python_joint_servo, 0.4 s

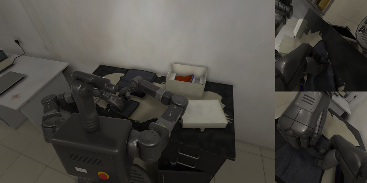R joints 86 22 -79 90 88 -59 -15, 506 48 18, -8 2 -100, 20 98 1, 6, tips 16 23 124, 18 44 123, 6 44 68, -10 40 60, -21 41 54. L joints 77 47 -73 120 86 -58 -40, 423 66 19, 22 -7 -97, 20 98 -2, 0, tips 14 -35 125, 16 -56 126, 7 -44 68, -10 -40 61, -21 -40 55. Torso joints 150. Base. Camera -209 -303 870, 68 23 -70, 22 -97 -10
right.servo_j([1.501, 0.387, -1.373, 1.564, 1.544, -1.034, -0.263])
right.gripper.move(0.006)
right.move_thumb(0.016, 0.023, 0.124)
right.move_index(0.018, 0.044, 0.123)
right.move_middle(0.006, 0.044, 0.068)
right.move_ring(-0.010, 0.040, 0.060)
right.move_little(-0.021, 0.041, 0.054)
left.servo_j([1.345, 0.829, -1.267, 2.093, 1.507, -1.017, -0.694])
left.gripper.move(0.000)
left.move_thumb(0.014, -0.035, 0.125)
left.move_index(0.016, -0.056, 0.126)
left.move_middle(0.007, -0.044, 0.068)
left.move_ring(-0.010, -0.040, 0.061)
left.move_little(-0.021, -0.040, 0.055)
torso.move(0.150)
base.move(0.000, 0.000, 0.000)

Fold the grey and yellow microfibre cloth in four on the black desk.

right.servo_j([1.501, 0.387, -1.372, 1.566, 1.544, -1.034, -0.262])
right.gripper.move(0.000)
right.move_thumb(0.016, 0.038, 0.121)
right.move_index(0.019, 0.033, 0.118)
right.move_middle(0.006, 0.044, 0.064)
right.move_ring(-0.010, 0.040, 0.058)
right.move_little(-0.021, 0.041, 0.051)
left.servo_j([1.347, 0.829, -1.267, 2.093, 1.508, -1.022, -0.692])
left.move_thumb(0.016, -0.051, 0.119)
left.move_index(0.019, -0.039, 0.119)
left.move_middle(0.007, -0.044, 0.064)
left.move_ring(-0.010, -0.041, 0.057)
left.move_little(-0.021, -0.041, 0.052)
